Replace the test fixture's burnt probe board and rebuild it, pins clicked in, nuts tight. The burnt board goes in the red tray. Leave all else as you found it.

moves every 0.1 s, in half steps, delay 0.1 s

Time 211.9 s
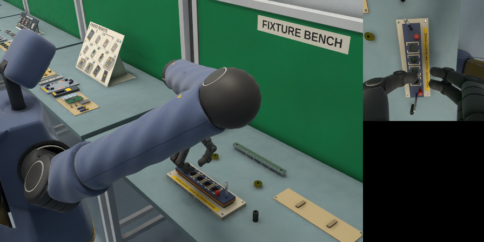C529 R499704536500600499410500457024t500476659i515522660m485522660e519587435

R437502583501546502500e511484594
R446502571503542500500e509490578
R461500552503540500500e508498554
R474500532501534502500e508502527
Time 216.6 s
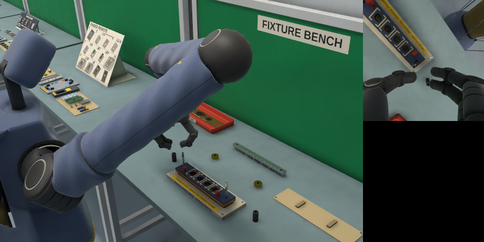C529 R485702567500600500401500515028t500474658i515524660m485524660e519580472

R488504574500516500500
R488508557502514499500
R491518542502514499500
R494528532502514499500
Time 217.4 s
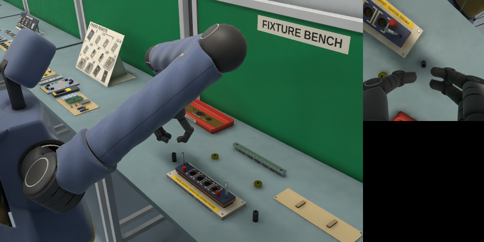C529 R483713586500600500407500536028t500474658i515524660m485524660e522587492

R497516500
R497504500502502499500
hold
hold
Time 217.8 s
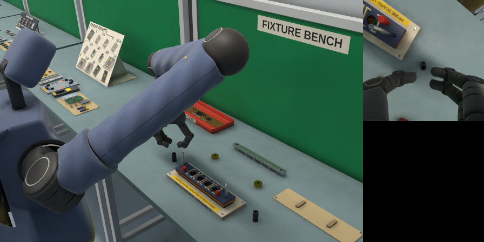C529 R483716586500600500408500540028t500474658i515524660m485524660e522589493

R497508502
R497520502
R498534501
R498540501
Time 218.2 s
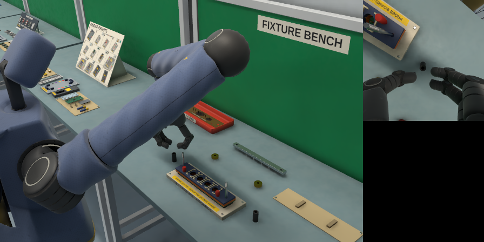C529 R482718586500600500408500540028t500474658i515524660m485524660e523590494

R497544500e512528516
R497542500e511526514
R497534500e510526513
R497524500e509520506
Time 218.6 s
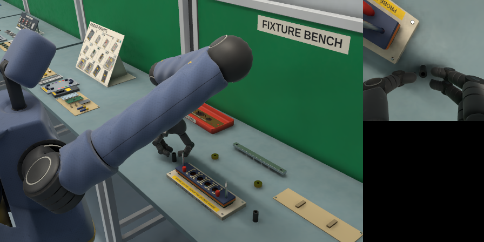C529 R483729586500600500408500540028t500474658i515524660m485524660e526597498

R497512500
hold
hold
hold
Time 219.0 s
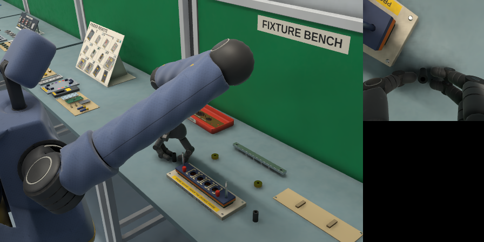C529 R483731586500600500408500540028t500474658i515524660m485524660e526598499

Rt500504500i500495500m500495500
hold
Rt500504500i500495500m500495500
Rt500503500i500495500m500495500
Rt500503500i500495500m500495500
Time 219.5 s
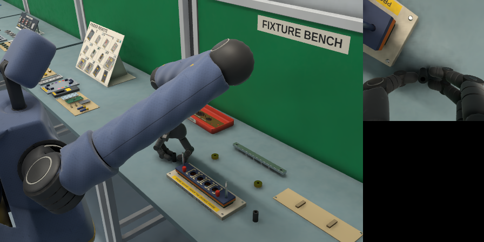C529 R483731586500600500408500540020t500477659i515520660m485520660e526598499

Rt500503500i500495500m500495500
Rt500504500i500495500m500495500
Rt500499500i500499500m500495500
Rm500495500
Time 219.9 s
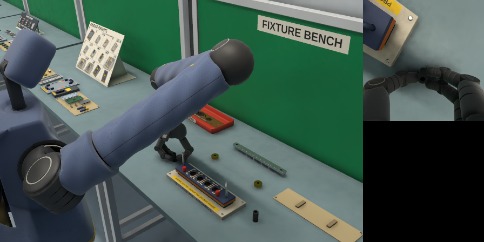C529 R483731586500600500408500540012t500481659i515515661m485514660e526598499

Ri500501499m500495499
Rt500502499i500498499m500500499
Rt500504499i500497499m500500499
Rt500505498m500500499
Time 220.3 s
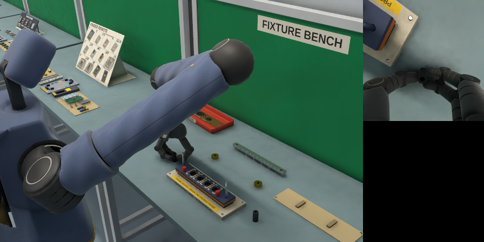C529 R483731586500600500408500540010t500479659i515515660m485509660e527598499

R498496501i500496499
R498488501t500503499m500499500
R498478501i500495498
R496466501m500499500
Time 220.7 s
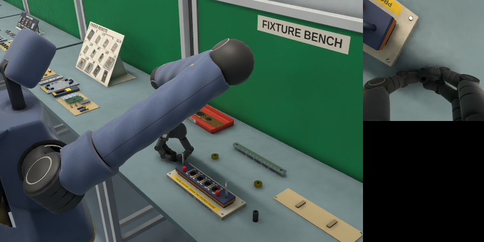C529 R483731586500600500408500540008t500482658i515515661m485509659e526597498

R496454501
R497442500
R500434497e482462473
R501432494e481460472
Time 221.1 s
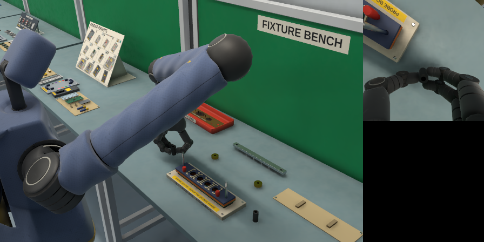C529 R482722586500600500408500540008t500482658i515515661m485509659e524592495

R500434490e483466468
R502442486
R505450484
R507458480
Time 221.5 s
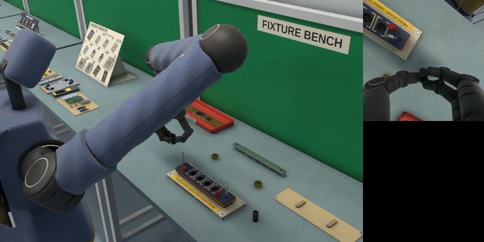C529 R483708584500600501408500540008t500482658i515515661m485509659e520584487

R508466474
R509474468
R511482464e499492458
R516488455e501496449
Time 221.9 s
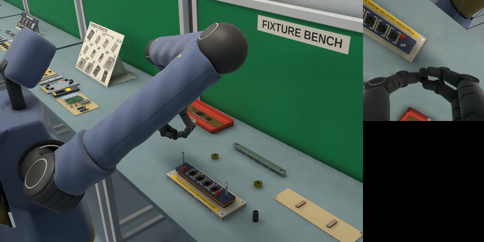C529 R485701578500600501408500540008t500482658i515515661m485508659e519581479

R519492443e506504435
R521498439e507510432
R519502446
R512508463497500500500
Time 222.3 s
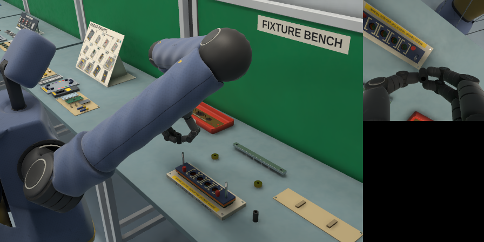C529 R490700565500600501408499540008t500482658i515515661m485508659e520582463

R506514481
R500514493
hold
hold
